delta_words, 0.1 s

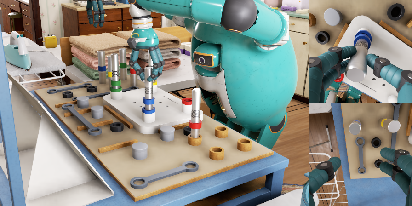R -241 239 1562, 0 100 0, 51 0 -86, 56, tips 0 -37 145, 12 36 147, -12 36 147. L -21 335 1121, 9 100 -4, -86 9 49, 14, tips 0 15 144, 12 -14 145, -12 -17 146. Base. Camera 516, 0 35 94, 100 0 0

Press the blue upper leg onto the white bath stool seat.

R right 0 open 1t500500501i500500500m500500500 L down 15 tipaway 0 close 14t500477489i500517492m500523489
